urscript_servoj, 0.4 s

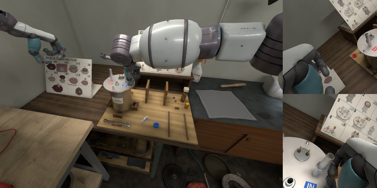R joints 131 11 -100 98 -116 86 -78, 735 160 227, 0 2 -100, 98 -22 0, 1, tips 22 40 134, 28 67 136, 9 56 79. L joints 101 87 -49 109 89 -76 11, 633 514 370, 0 1 -100, -98 20 0, 16, tips 24 -33 133, 26 -83 135, 8 -55 93. Torso joints 416. Base. Head 11 40. Camera 227 15 577, 76 14 -64, 19 -98 0
servoj([2.2920, 0.1962, -1.7480, 1.7118, -2.0190, 1.5088, -1.3612]) # right
rq_move(253) # right
set_thumb([0.022, 0.040, 0.134]) # right
set_index([0.028, 0.067, 0.136]) # right
set_middle([0.009, 0.056, 0.079]) # right
servoj([1.7592, 1.5134, -0.8511, 1.9084, 1.5578, -1.3237, 0.1970]) # left
rq_move(222) # left
set_thumb([0.024, -0.033, 0.133]) # left
set_index([0.026, -0.083, 0.135]) # left
set_middle([0.008, -0.055, 0.093]) # left
set_torso([0.416])
set_base([0.000, 0.000, 0.0000])
set_head([0.1889, 0.6938])

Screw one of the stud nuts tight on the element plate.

servoj([2.2920, 0.1621, -1.7502, 1.6807, -1.9956, 1.5931, -1.2507]) # right
rq_move(255) # right
set_thumb([0.028, 0.057, 0.125]) # right
set_index([0.030, 0.052, 0.127]) # right
servoj([1.7598, 1.5119, -0.8508, 1.9085, 1.5565, -1.3251, 0.1982]) # left
set_thumb([0.024, -0.034, 0.132]) # left
set_middle([0.008, -0.054, 0.093]) # left
